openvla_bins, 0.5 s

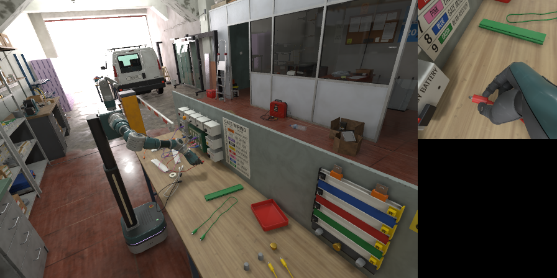R -61 172 1525, 51 47 72, 51 51 -70, 2, tips 15 35 124, 16 60 126, 7 45 63, -10 43 56, -22 42 51. Base. Camera 1763, -11 -89 -44

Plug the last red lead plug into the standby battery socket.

151 121 139 126 136 138 1 128 131 127 129 126 127 128 128 128 128 128 128 128 128 128 128 128 128
